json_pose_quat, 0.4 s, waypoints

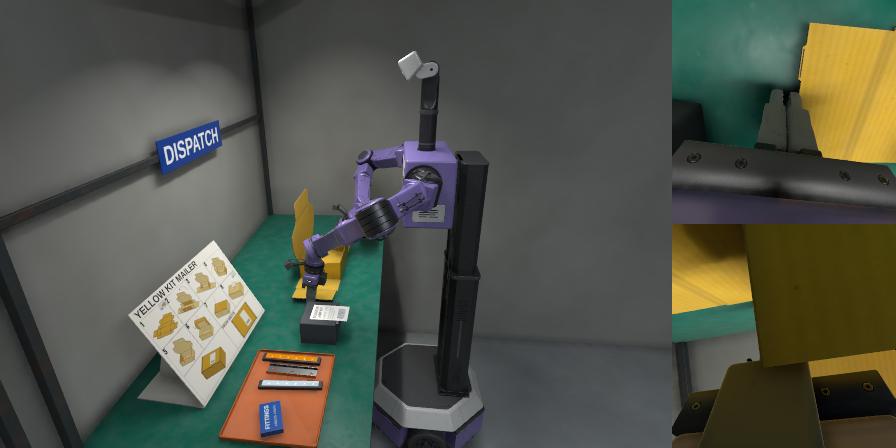R 455 -120 63, 77 0 -64, 0 100 0, 2. L 442 304 25, 15 -5 -99, -9 -100 3, 6. Base. Camera 163 1462 797, 14 -91 -38, -99 -14 -3
{"right": {"position": [0.455, -0.120, 0.063], "rotation": [0.424, 0.001, 0.906, 0.001], "gripper": 0.002}, "left": {"position": [0.442, 0.304, 0.025], "rotation": [0.020, 0.996, -0.045, 0.076], "gripper": 0.006}, "base": [0.000, 0.000, 0.000]}

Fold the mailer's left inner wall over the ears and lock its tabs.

{"right": {"position": [0.457, -0.121, 0.051], "rotation": [0.420, 0.003, 0.907, 0.000], "gripper": 0.000}, "left": {"position": [0.441, 0.291, 0.042], "rotation": [0.109, 0.974, -0.013, 0.197], "gripper": 0.009}}
